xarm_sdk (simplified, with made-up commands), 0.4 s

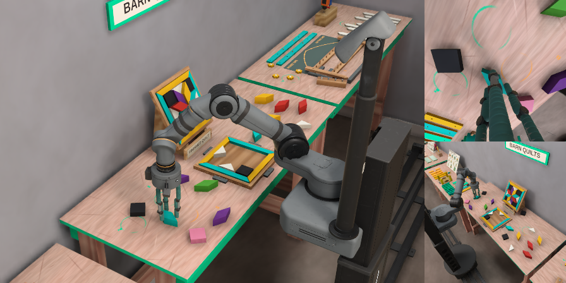R 545 236 37, 0 0 -100, -19 -98 0, 44. Base. Camera -412 1478 1377, 44 -71 -55, -85 -53 0
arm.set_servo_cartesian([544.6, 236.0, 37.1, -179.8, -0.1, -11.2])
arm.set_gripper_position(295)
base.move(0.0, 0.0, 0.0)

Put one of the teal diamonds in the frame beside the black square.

arm.set_servo_cartesian([544.6, 236.0, 42.1, -179.8, -0.1, -11.1])
arm.set_gripper_position(252)
base.move(0.0, -0.1, 0.0)
